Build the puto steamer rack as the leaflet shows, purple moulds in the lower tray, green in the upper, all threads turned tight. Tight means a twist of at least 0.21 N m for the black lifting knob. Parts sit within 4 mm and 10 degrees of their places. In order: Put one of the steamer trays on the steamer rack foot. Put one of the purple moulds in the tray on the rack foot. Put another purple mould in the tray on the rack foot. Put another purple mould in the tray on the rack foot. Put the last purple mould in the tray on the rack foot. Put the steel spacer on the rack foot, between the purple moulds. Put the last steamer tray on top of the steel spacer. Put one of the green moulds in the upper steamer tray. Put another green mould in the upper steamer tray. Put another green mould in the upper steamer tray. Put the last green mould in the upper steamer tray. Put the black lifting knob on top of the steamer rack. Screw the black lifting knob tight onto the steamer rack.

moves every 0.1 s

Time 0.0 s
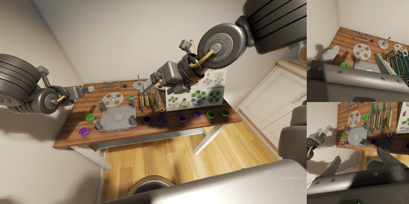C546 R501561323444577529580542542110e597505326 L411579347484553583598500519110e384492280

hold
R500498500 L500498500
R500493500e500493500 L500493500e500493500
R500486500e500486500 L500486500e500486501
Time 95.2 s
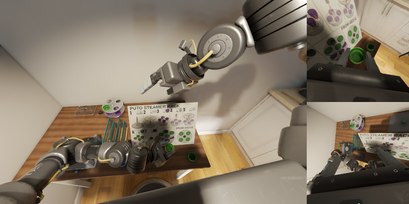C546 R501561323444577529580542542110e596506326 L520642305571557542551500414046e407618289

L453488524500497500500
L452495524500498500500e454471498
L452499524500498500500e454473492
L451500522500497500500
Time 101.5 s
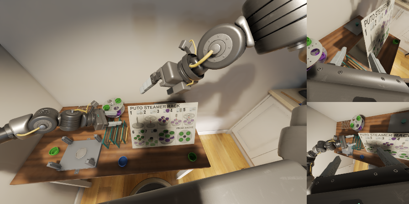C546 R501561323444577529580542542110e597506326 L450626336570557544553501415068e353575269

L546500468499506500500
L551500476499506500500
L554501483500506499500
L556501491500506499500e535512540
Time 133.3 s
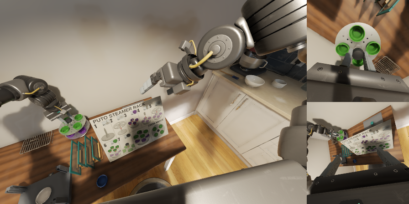C546 R501561323444577529580542542110e597506326 L361645345500600500438500421031e362555288

L500505500
L500504500
L500504500
L500505500
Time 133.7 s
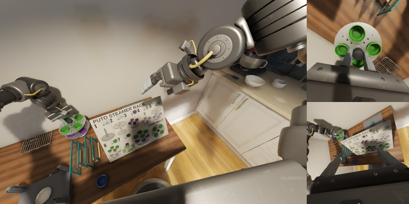C546 R501561323444577529580542542110e597506326 L361647345500600500438500421031e362557288

L500504500
L500503500
hold
hold
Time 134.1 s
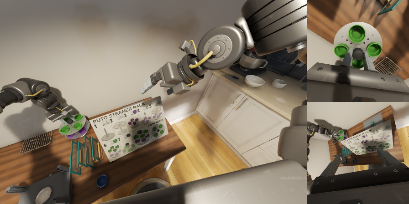C546 R501561323444577529580542542110e596506326 L361648345500600500438500421031e362557288

L500501499500523500500
L500501499500545500500e500492501
L500501499500554500500
L500501499500554500500
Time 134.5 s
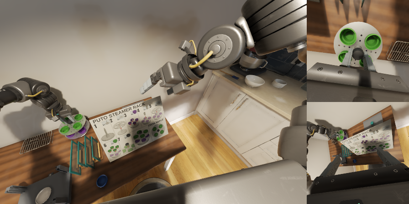C546 R501561323444577529580542542110e596506326 L360648345500600500404500473031e363555289

L500500499500555500500e501488503
L500500499500555500500
L499500499500555500500
L499500500500555500500
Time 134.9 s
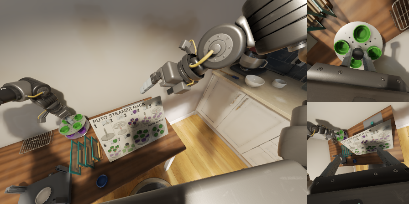C546 R501561323444577529580542542110e597505326 L360647345501600500414500551031e364550290

L499500500500555500500e500501501
L499500500500554500500
L499500500500554500500e500500501
L499500500501555500500e500500499
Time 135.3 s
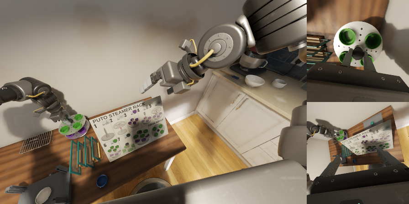C546 R501561323444577529580542542110e597506326 L360648345501600500478500598031e364550290

L499500500501555500500e499499499
L499500500500554501500e499502500
L499500501501555501500
L499500501501551500511e500500499
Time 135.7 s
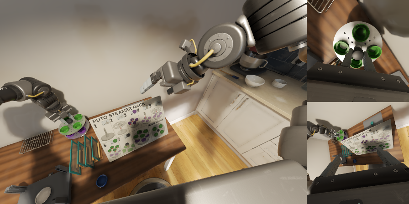C546 R501560323444577529580542542110e597505326 L360647345500600500555500583031e364550290

L499500501500532500500
L499500500501512500500
hold
L501499500500496500500
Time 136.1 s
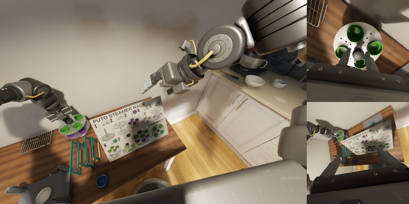C546 R501561323444577529580542542110e597506326 L360648345500600500570500572042e364550290

L501499501500476500500
L501499500500456500500
L500500500500446500500
L500501500500444500500
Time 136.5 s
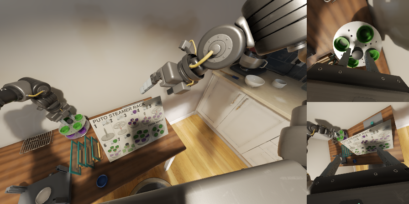C546 R501561323444577529580542542110e597506326 L361648346500600500513500599042e363553289

L500500499500444500500
L500499499500444500500
L500500500500444500500e500505499
L500500500500444499500e500501500
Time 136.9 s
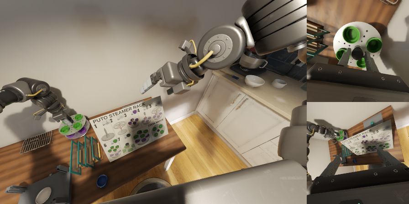C546 R501561323444577529580542542110e597506326 L360648345500600500435500576042e363557288

L501500500500444499500e500498501
L501500500500444500500
L500500500500445500500e499500501
L500500500500444500500
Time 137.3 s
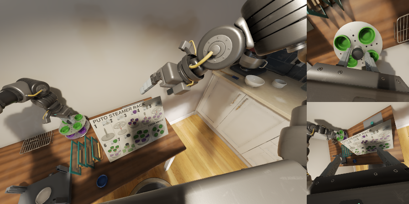C546 R501561323444577529580542542110e597505326 L360648345500600500400500503042e363557288

L501499500500444500500e500499501
L500500499500444499500
L500499500500444499500
L500500499500448500500e499505499
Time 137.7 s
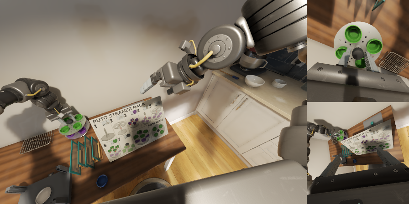C546 R501561323444577529580542542110e597506326 L360648345500600501430501429042e362559288

L500500500500468500500
L500500500500489500500
hold
L500500500500500500479
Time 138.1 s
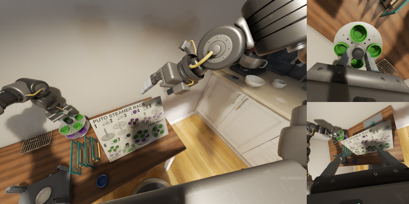C546 R501561323444577529580542542110e597506326 L361648345500600500445500417042e362559288

hold
hold
hold
hold
hold
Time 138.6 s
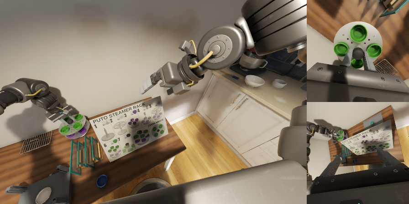C546 R501561323444577529580542542110e597506326 L360648345500600500445501417031e363559288

L501500500500504500500
L501500500500523500500
L501500500500544500500
L500500500500554500500
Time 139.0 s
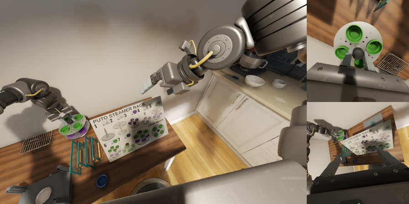C546 R501561323444577529580542542110e597506326 L361648345500600500421501439031e363558288

L500500499500556500500
L500500499500556500500e501490502
L500500499500556500500
L500500499500556500500
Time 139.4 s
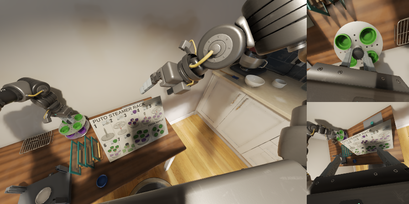C546 R501561323444577529580542542110e597505326 L361647345501600500402501518031e363554289

L500500499500556500500
L500500500500556500500e502489504
L500500500500556500500
L499500500501555500500e499495500
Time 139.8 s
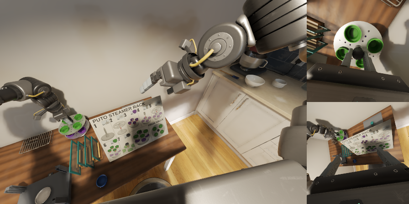C546 R501560323444577529580542543110e597505326 L361647345500600500447501585031e364549291

L499500500501556500500e499501498
L499500500500556500500
L499500500501556500500e500499499
L499500500501556500500e499501498
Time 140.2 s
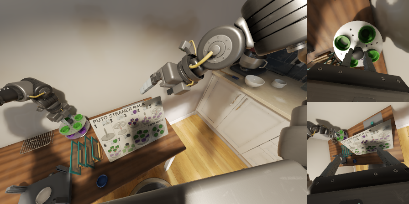C546 R501561323444577529580542542110e596506326 L361648345500600500527500596031e364550291

L499500500501552500511e498503497
L499500500501533500500
hold
L500500501501502500500
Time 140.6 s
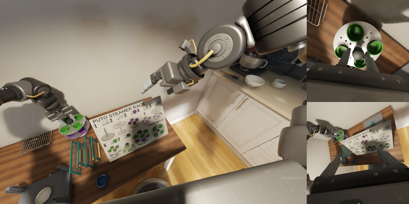C546 R501561323444577529580542542110e597505326 L360648345500600500570500572042e364550290

L500500500500497500500
L501500500500477500500
L501500500500456500500
L500500500500446500500
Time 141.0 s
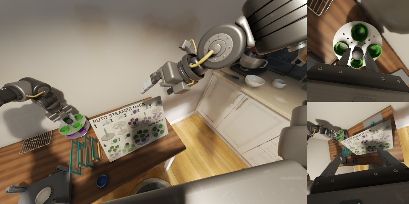C546 R501561323444577529580542542110e597505326 L361648345500600500543500590042e364552290

L499500500500444500500
L500500500500444500500
L500500500500444500500
L501500500500444500500e500504499
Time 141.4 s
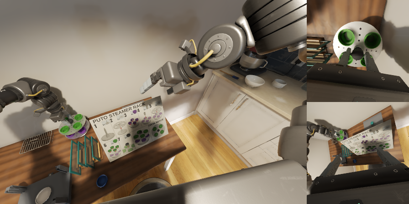C546 R501561323444577529580542542110e597505326 L361648345500600500462500593042e363557289

L501500500500444499500e500499499
L501499500500445499500e500497500
L500500500500444500500
L500500500500444500500e499501501
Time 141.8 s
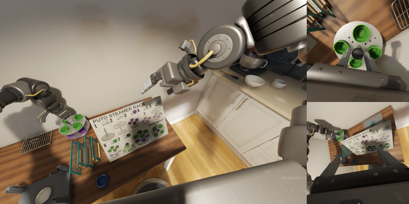C546 R501561323444577529580542542110e597506326 L361648345500600500406500534042e363557288

L499500499500444500500
L500499500500444500500e500498500
L500500500500444500500
L501499501500444500500
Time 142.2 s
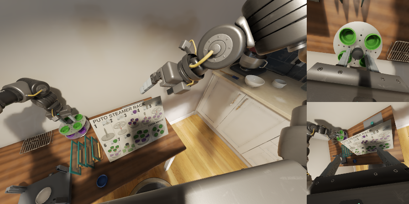C546 R501561323444577529580542542110e597506326 L360648345500600501411500454042e363557288

L500500499500447499500
L500500500500467499500
L500500500500489500500
L501500500500498500500
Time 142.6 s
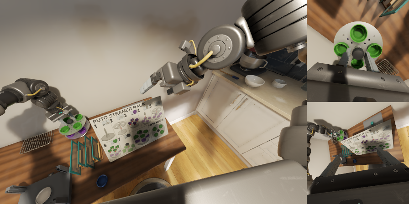C546 R501561323444577529580542542110e597506326 L361648345500600500445500417042e363560288

L500500499500500500479
hold
L500500500
hold
